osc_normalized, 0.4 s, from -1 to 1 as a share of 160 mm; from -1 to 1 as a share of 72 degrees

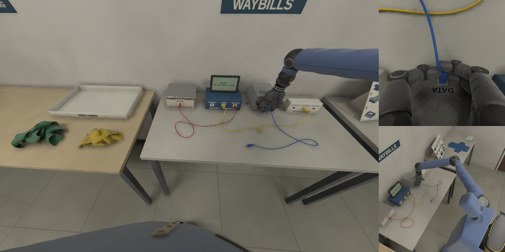R 933 -338 36, 9 1 -100, -15 99 0, 0, tips 0 -13 156, 15 -1 155, -15 19 160. Base. Camera 132 11 639, 66 16 -73, 22 -97 -1

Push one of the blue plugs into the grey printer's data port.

[-0.025, -0.006, 0.003, 0.000, 0.000, 0.000, 1.00, 0.000, -0.078, 0.047, 0.000, 0.085, 0.035, 0.000, 0.070, 0.030, 0.002, 0.000, 0.000]
